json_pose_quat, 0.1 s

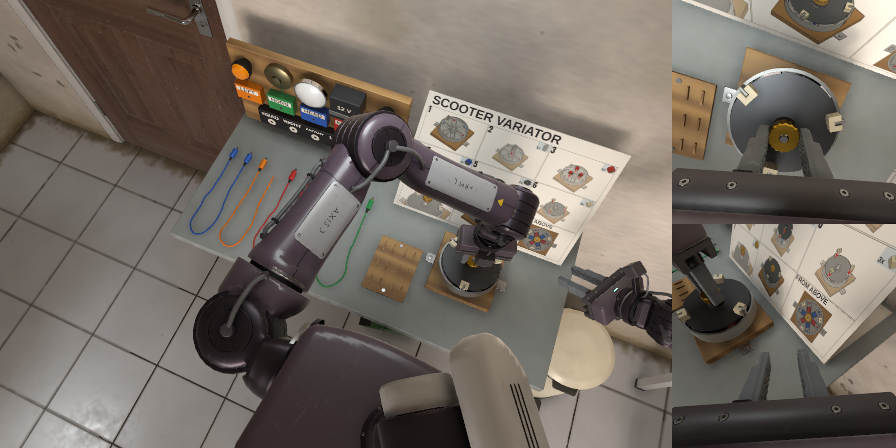R 541 -207 116, 32 69 -66, 91 -42 0, 29. L 491 -18 88, 0 0 -100, 34 -94 0, 32. Base. Camera 28 48 1093, 35 22 -91, 50 -86 -1
{"right": {"position": [0.541, -0.207, 0.116], "rotation": [0.224, -0.767, -0.490, -0.349], "gripper": 0.029}, "left": {"position": [0.491, -0.018, 0.088], "rotation": [0.000, 0.985, 0.173, 0.002], "gripper": 0.032}, "base": [0.000, 0.000, 0.000]}

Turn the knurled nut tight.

{"right": {"position": [0.541, -0.208, 0.117], "rotation": [0.223, -0.767, -0.491, -0.349]}, "left": {"position": [0.491, -0.019, 0.088], "rotation": [0.000, 0.998, -0.057, 0.002], "gripper": 0.024}}
